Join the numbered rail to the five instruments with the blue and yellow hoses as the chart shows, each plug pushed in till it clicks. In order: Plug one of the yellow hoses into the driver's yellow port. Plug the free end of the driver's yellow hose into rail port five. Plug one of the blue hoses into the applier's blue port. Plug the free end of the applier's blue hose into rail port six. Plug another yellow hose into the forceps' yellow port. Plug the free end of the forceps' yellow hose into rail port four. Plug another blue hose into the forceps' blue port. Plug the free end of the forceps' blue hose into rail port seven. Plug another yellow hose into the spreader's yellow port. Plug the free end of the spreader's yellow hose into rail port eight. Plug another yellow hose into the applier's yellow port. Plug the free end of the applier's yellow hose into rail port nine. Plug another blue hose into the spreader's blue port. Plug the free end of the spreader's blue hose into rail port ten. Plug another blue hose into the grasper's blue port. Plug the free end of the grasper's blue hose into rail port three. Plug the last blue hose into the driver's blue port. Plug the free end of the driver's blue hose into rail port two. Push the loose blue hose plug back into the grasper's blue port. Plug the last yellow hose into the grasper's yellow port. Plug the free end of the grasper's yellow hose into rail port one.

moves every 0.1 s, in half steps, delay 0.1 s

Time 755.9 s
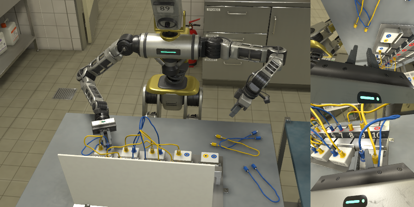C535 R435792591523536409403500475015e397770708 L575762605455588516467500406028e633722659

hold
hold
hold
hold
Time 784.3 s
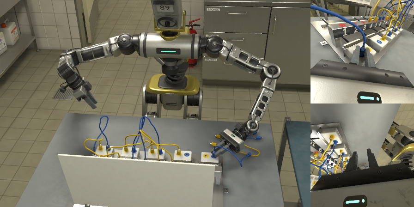C535 R420762629548588502497499600028e383736695 L553795575418526449447500585015e629744656

L503532503
L503536503
L501502498500500500500
hold
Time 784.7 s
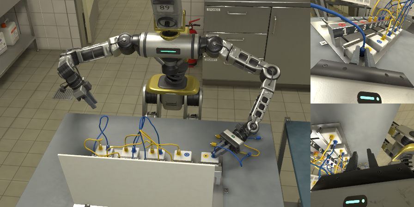C535 R420762629548588502497499600028e383736695 L553795575417524449447500585015e628745657

hold
hold
hold
hold
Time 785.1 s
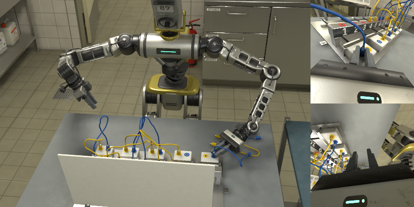C535 R420762628548588502497499600028e383736695 L553795575417525449448500585015e628745657

L501506498
L501510498
hold
hold
L501508498
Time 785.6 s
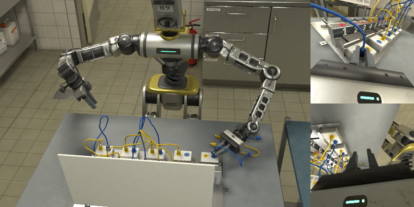C535 R420762629548588502497499600028e383736695 L553795575417524449448500585015e628745657

L501506498502500499513
hold
hold
hold
L502500501
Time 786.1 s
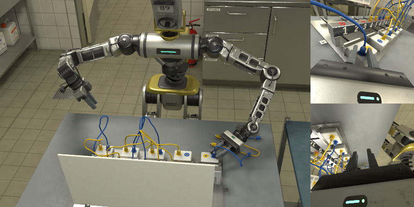C535 R420762628548588502497499600028e383736695 L553796574417525449448500585028e628745656

L509498504
L519492513
L529480522
L536468528501500498500
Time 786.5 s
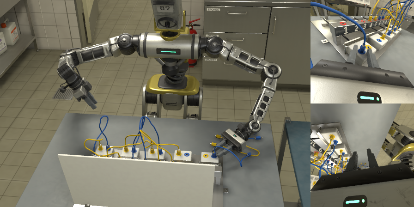C535 R420762628548588502497499600028e383736695 L557794577417525449448500585028e631742659

L536460528506498493500
L533462525513498489500
L528474518519500482500
L527490509525498475500
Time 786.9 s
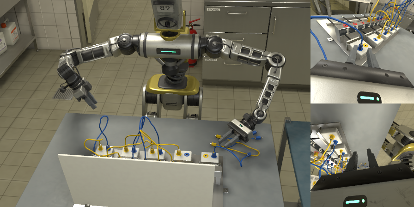C535 R420762628548588502497499600028e383736695 L564786583421537451447497585028e635731666

L527500501528496472500
L527506499530496471500
L529512499530494471500
L533516498534492465500
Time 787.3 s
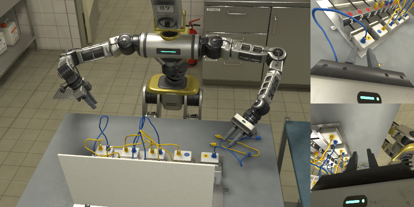C535 R420762628548588502497499600028e383736695 L570787583433562460443491582028e636727666

L542516498540490459500
L548516498541488453500
L550516497542486451500e479492447
L550514498540486450500e471486437
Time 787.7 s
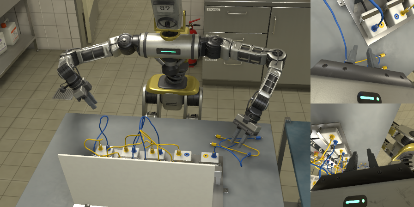C535 R420762628548588502497499600028e383736695 L580791582462590479433489573028e632726657

L549510500538486450500
L548508500533486451500
L543510501529488458500
L535512501522492471500
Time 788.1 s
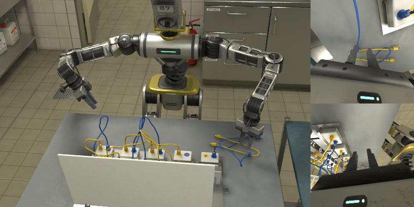C535 R420762628548588502497499600028e383736695 L591792582497600501423497563028e625724645

L525518500513496481500
L515520500507498489500
L506520502
L501516502
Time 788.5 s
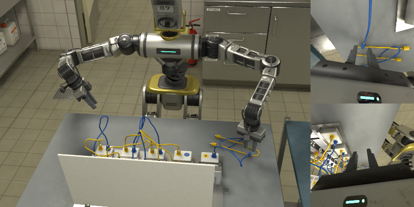C535 R420762628548588502497499600028e383736695 L595796582506599508421500561028e622725641

L499510502
L500506500
hold
hold
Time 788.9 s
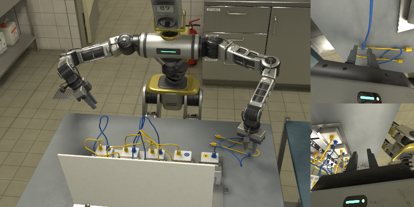C535 R420762628548588502497499600028e383736695 L595798582506599508421500562028e622726641

hold
L497502503493494496500
L497506505484490490500
L496510509477486484500
L493514511474482481500
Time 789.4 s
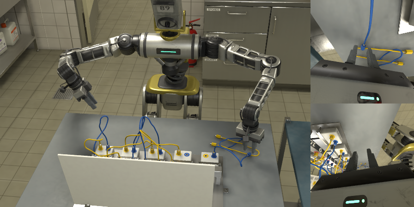C535 R420762628548588502497499600028e383736695 L594799583512599500418509557028e624726643

L498522508481486487500
L501528502489492493500
L504530499495496497500
L504530499
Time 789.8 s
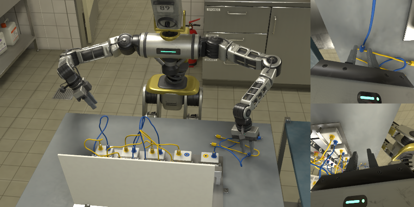C535 R420762628548588502497499600028e383736695 L594804584521597489415523547028e624727644

L504524499
L502514499500500500472
L502506499
L500502500
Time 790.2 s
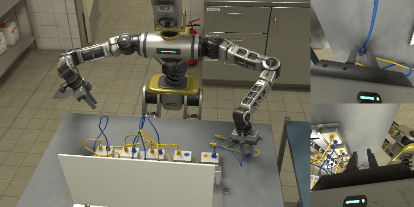C535 R420762628548588502497499600028e383736695 L595808584521597489415524547016e624728644

hold
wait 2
L500494500
L500484500
L499464498501504504500
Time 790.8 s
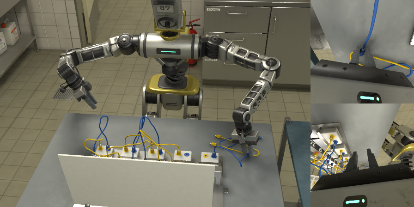C535 R420762628548588502497499600028e383736695 L595807584521597489415524547015e624728644

L497446495499508510500
L493428486500514516500
L488418474500520523500
L481424452501524529500
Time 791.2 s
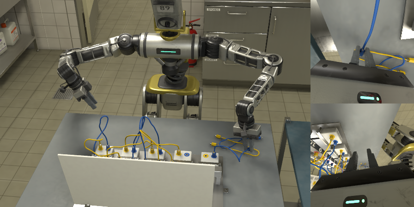C535 R420762628548588502497499600028e383736695 L593794582511599487417516554015e627724648

L477436430498528532500
L469450411495530534500e468490455
L460462401493528533500
L445472401491528533500
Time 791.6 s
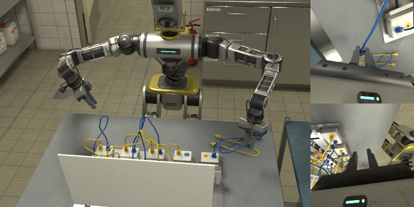C535 R420762628548588502497499600028e383735695 L587781565483598487429497570015e620722638

L433482408489528534500
L417490421487528534500
L405496434488528532500
L396498448486526531500
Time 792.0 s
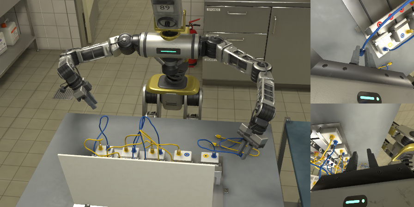C535 R420762628548588502497499600028e383735695 L571777547455588486448487585015e601727624

L390498463483524533500
L389496484481522532500
L388496500481520532500
L388494519481520532500
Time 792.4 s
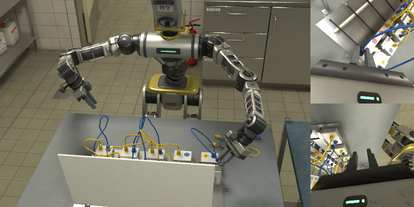C535 R420762628548588502497499600028e383735695 L547776540433573486468488594015e590733620

L392494534481520532500
L407498540482518530500
L424504540485514527500
L447512530489510520500
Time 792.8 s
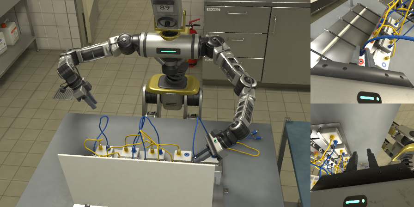C535 R420762628548588502497499600028e383735695 L524775547416553488484496599015e593742623

L468520519493506513500
L485522509
L497520503
L500512500
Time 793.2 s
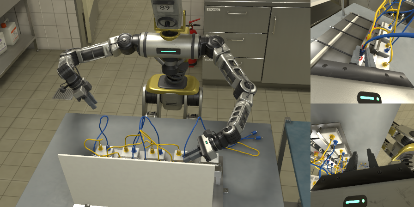C535 R420762628548588502497499600028e383735695 L518779551412546489488499599015e592747624

L500508500
hold
hold
hold
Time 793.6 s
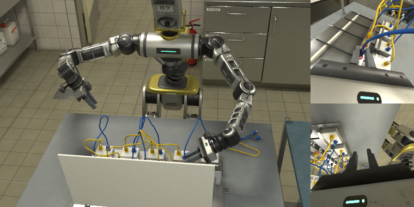C535 R420762628548588502497499600028e383735695 L518781551412546489488499599015e592747624

L500502500
L501504498498500501500
L501508498497500503500
L500510500
L500510500499500502500
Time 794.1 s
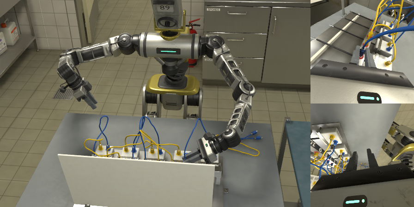C535 R420762628548588502497499600028e383735695 L518782551411544489488500599015e591748624

L500510500
L500510500
L500516500
L500520500
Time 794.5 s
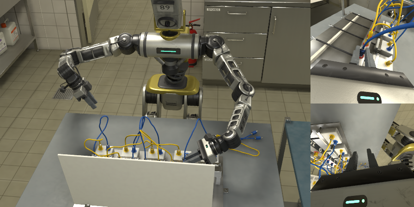C535 R420762629548588502497499600028e383735695 L518783551410543489488501599015e590749624

L502524501
L504526499
L504526499
L504528499
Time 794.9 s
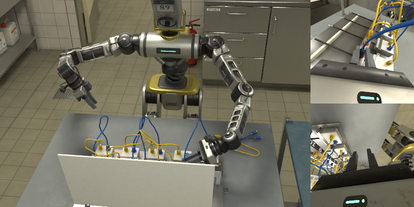C535 R420762629548588502497500600028e383735695 L518784551410542489488501599015e590750625

L504532499
L504536499
L504532499
L504538499
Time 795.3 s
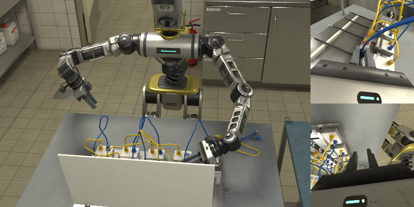C535 R420762629548588502497500600028e383735695 L518785551409541489488501599015e589751625

L506542500
L501504496500500500500
hold
hold
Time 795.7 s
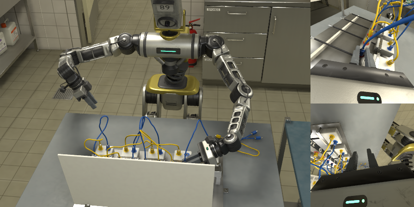C535 R420762628548588502497499600028e383736695 L518785551409540489489500599015e589751625

hold
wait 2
L501508496
L501512496
hold
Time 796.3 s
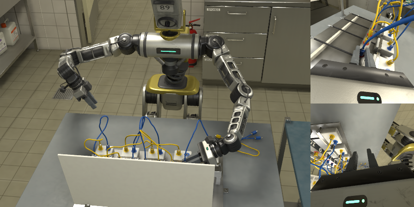C535 R420762629548588502497499600028e383735695 L518785551409540489489501599015e589751625

hold
L501510496
L501508496501498496513
hold
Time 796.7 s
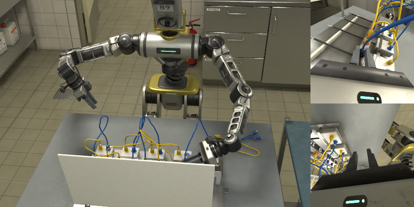C535 R420762628548588502497499600028e383735695 L518786551409540489488500599028e589751625

hold
hold
L502498501
L510494501
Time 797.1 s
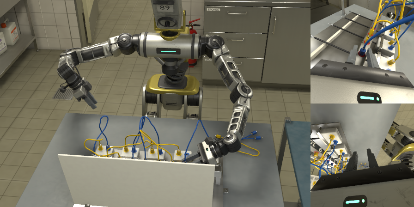C535 R420762628548588502497499600028e383735695 L518786550409541489488500599028e589751625

L524488504
L542476507
L558464507
L570446508
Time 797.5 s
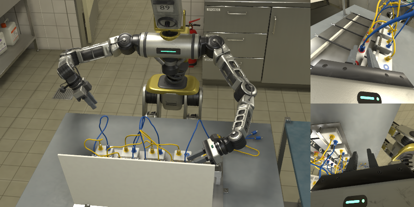C535 R420762628548588502497499600028e383735695 L527781552410541488488501599028e596749627

L574434509
L574430509
L574428509
L572424508
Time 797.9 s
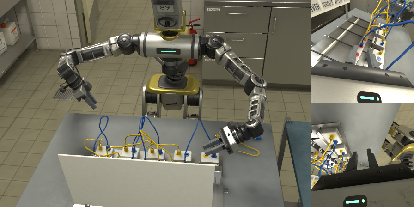C535 R420762628548588502497499600028e383735695 L544766553410541488487501599028e607742631

L571428512
L571448520500502492500
L568472532501502480500
L566504550501500463500
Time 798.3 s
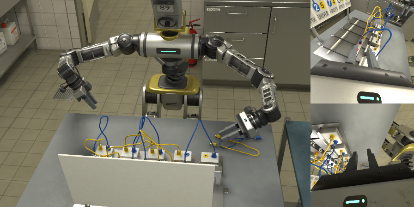C535 R420762628548588502497499600028e383735695 L559754558413548489488501599028e615735636

L566536565503500447500
L567556577504502437500
L569568584505502433500
L571572586505502431500
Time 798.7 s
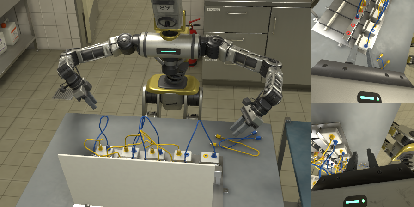C535 R420762628548588502497499600028e383735695 L574765574443581491490504599028e627729648

L571570586506504429500
L571566586508504430500
L571564586508502430500
L571562586507502432500
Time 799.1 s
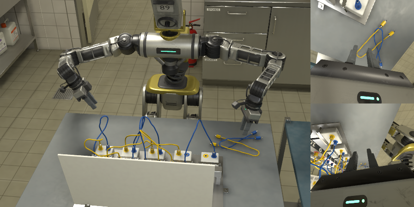C535 R420762628548588502497499600028e383735695 L590780594493600496494504600028e632727658

L571558586509502434500
L562552578508502446500
L553548565506502460500
L537542547505502474500
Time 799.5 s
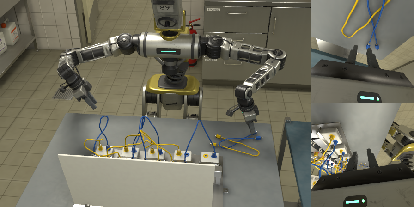C535 R420762628548588502497499600028e383735695 L603791609530595500496502600028e634727662

L524534529503502488500
L515526514501500496500
L509518504
L504512501
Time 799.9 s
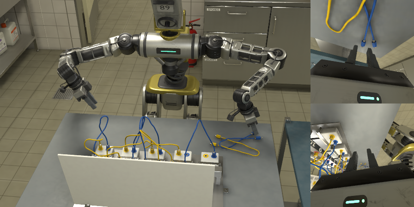C535 R420762628548588502497499600028e383735695 L608798615539592501497501600028e635728665

L501508498
hold
L500500500
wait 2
L504508501
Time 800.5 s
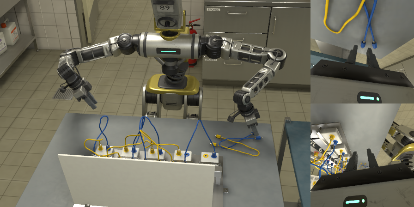C535 R420762628548588502497499600028e383735695 L608799615538592501497500600028e635728665

L508518502499498502500
L511528505501496502500
L511534505501494502500
L512534503
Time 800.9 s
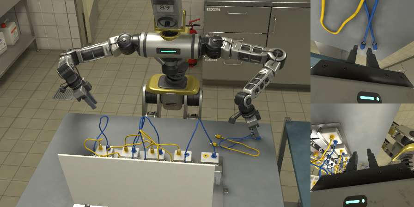C535 R420762628548588502497499600028e383735695 L610803616537593502495500600028e635729665

L510532503
L506522500
L504514501500500500472
hold
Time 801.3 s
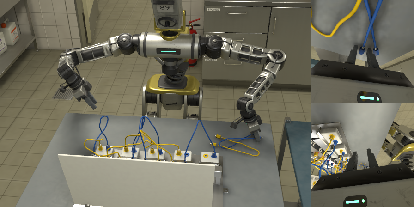C535 R420762628548588502497499600028e383735695 L612809616537593503493500600028e635730665

hold
hold
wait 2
L502496501
L500484500
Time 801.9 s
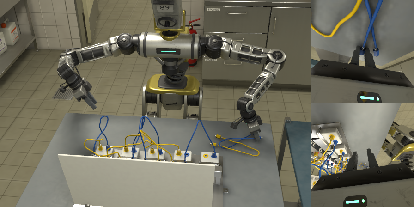C535 R420762628548588502497499600028e383735695 L612809616537593503493500600014e635730665

L492462498
L485442496
L473424493499498502500
L463412492497492503500
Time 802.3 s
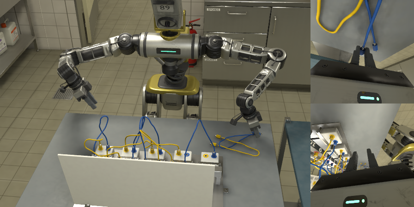C535 R420762628548588502497499600028e383735695 L610799615537593502493500600014e636728665

L457412491494480509500e499484487
L453416490492468516500
L453422490490454524500
L457430491489444528500
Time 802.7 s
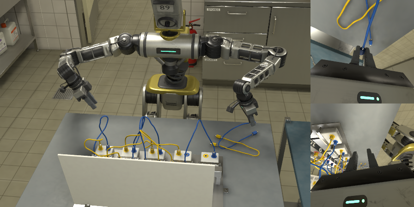C535 R420762628548588502497499600028e383735695 L600780613527596503474504597014e635724663

L457432491488438530500
L457430491491436533500
L457430491496436532500
L457430491500436531500
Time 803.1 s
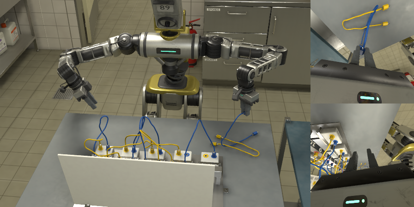C535 R420762628548588502497499600028e383735695 L590764611502600503432499573014e635722664

L457430491504438532500
L457430491506438533500
L459430491510440532500
L463430492515442531500
